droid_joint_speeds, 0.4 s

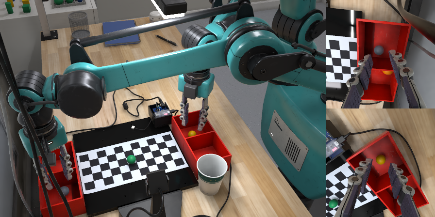R joints -16 17 151 0 90 -32, 382 -78 72, 0 0 -100, -74 67 0, 36. L joints -12 69 102 0 90 -58, 765 17 77, 0 0 -100, 94 34 0, 36. Torso joints 81. Camera 665 570 716, -22 -73 -65, -96 29 0

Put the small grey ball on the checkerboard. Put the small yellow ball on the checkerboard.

[0.00, 0.28, 0.30, 0.00, 0.00, 0.00, 0.69, 0.00, 0.11, 0.16, 0.00, 0.00, 0.01, 0.69, 0.000]
